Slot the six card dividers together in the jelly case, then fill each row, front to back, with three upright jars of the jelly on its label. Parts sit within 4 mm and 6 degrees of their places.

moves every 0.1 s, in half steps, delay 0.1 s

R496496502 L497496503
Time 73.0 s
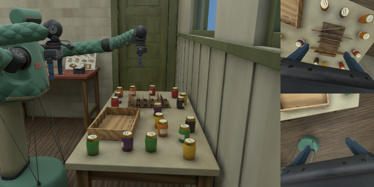C515 R401553534500600500500500400110e281516498 L501557657500600500500500600110e432529761

B501498500
B503494499
B507489497
B510483496
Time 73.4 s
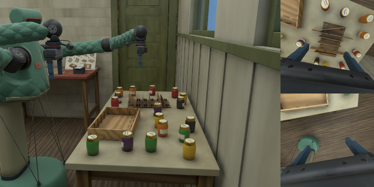C515 R401552533500600500500500400110e281515497 L501557655500600500500500600110e432529759

B513478495
B516473494
R497496503 B519468492
B522463491
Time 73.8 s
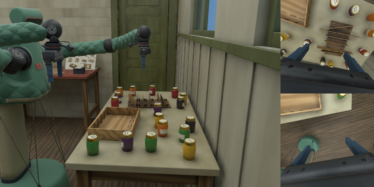C515 R406553517500600500498500400110e285516484 L508557638500600500502500600110e442529742

B524460491
B525457490
B527455489
B528453489
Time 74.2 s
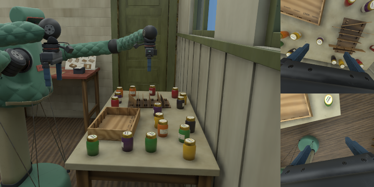C515 R411553495500600500495500400110e289516466 L517557612500600500505500600110e454529719

B527453489
B527453489
B528453489
B527455489
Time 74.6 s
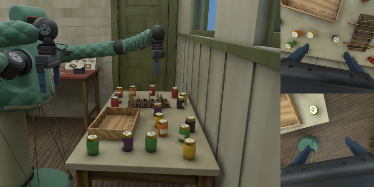C515 R417553470500600500492500400110e294515445 L526557584500600500509500600110e467529694

B526456489
B524459491
B522462492
B519467492
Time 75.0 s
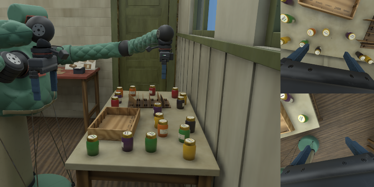C515 R421553448500600500489500401110e297515427 L534558559500600500512500599110e477529670

B517471493
B514477494
B511482495
B508486497
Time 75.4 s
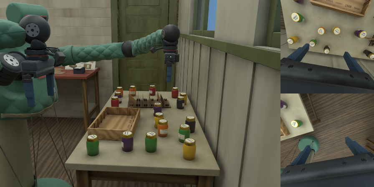C515 R422553435500600500487500401110e298515416 L538557544500600500514500599110e483529656

B504492499
hold
hold
L497496503
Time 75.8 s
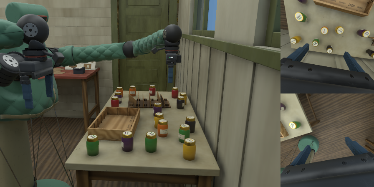C515 R423553433500600500487500401110e299515414 L538557541500600500514500599110e484529654

hold
hold
hold
hold
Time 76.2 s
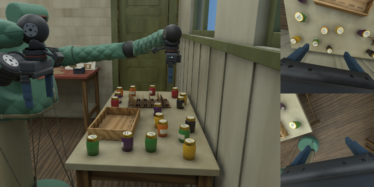C515 R423553433500600500487500401110e299516414 L538558541500600500514500599110e484529653

hold
R497496503 L494500516500496500460
L490504531500490500460
L483512556500480500460
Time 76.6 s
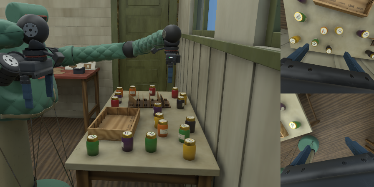C515 R423553433500600500487500401110e299516414 L537558544500600500510499599104e484529657

L476518574500470500460e499490571
L472522589500466500460e496488585
L469520597500462500460e494506590
L468524595498462501478
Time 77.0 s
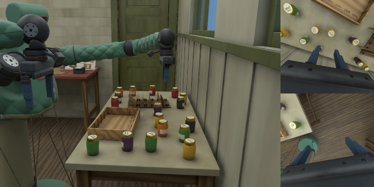C515 R423553433500600500487500401110e299516414 L532564562501600501485499599025e483529677

L469524597498462501500
L469526597501462502500
L469524597501462502500
L469524597501462502500
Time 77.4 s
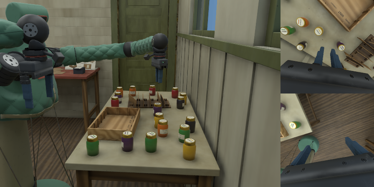C515 R423553433500600500487500401110e299516414 L526569580501600500461500592022e481532694

L468524600501462502500
L467528598500462500500
L470530594500464500500
L471532596501462502500e463516580
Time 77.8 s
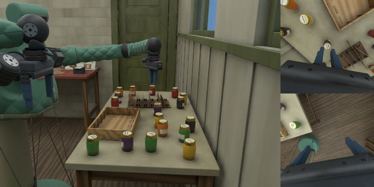C515 R423553433500600500487500401110e299516414 L519576603501600500434500575022e472538720

L471532596501462502500
L469534597500464500500
L467538598500464500500
L469538597500462500500
